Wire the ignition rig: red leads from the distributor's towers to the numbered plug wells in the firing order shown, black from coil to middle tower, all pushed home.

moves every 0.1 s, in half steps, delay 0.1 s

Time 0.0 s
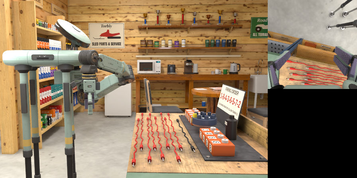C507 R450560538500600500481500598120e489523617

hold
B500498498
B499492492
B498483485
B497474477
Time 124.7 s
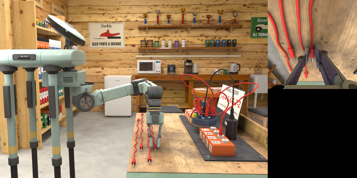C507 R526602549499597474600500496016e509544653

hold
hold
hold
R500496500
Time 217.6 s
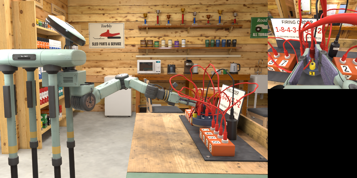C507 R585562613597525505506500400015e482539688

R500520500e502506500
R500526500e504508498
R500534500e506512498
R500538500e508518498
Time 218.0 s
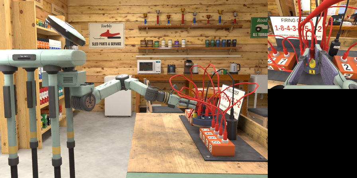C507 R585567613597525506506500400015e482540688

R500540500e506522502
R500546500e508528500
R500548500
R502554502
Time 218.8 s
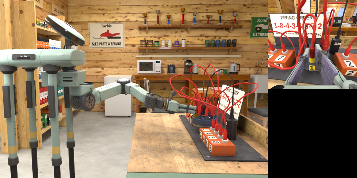C507 R584573613598520505505500400015e484547689

R502504502
R502494502
R502492500e500480494
hold
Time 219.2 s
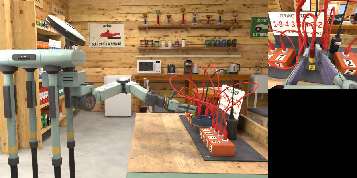C507 R584573613597525505505500400015e483546689

hold
hold
R500500500500500500500
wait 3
R500500500500500500513
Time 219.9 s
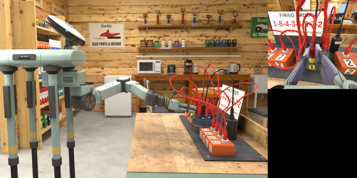C507 R585573613596526506506501400015e484544688

hold
hold
hold
R490498500
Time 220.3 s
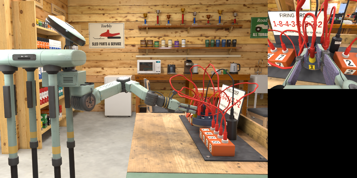C507 R585573613596526506506501400028e484544688

R464490499
R436482498e474482515
R410478495500500502500e465472519
R400480495498498510500e461464519
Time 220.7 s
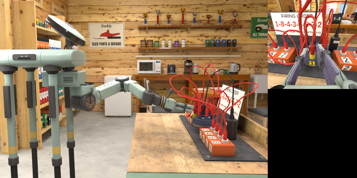C507 R578571613596526505506500400028e481542690

R402484497497498528500e458452511
R410486497497498544500
R410486497497502550500e462466511
R402490495498506554500e474500515
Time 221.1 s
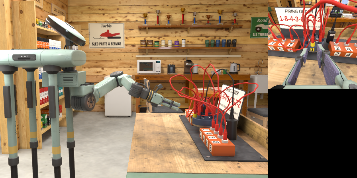C507 R558567612591541506506500400028e472534693

R386498497498506556500e476504515
R380510498498504556500
R386524499498498554500
R400534499497494550500
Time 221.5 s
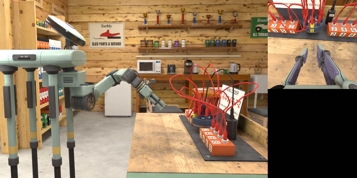C507 R536567611570572502503500400028e467533696

R428534500499496538500
R454528499499498526500
R478516501
hold
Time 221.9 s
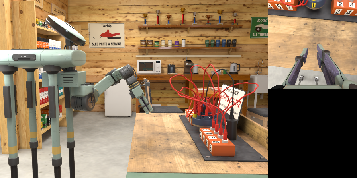C507 R520573611548587502505500400028e466532696

hold
hold
hold
hold
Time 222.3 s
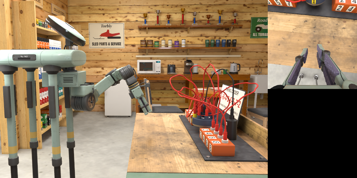C507 R519574611547588502506500400028e466532696

hold
hold
hold
hold
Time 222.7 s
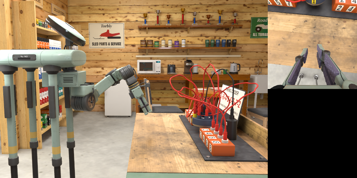C507 R519574611547588502506500400028e466532696

done
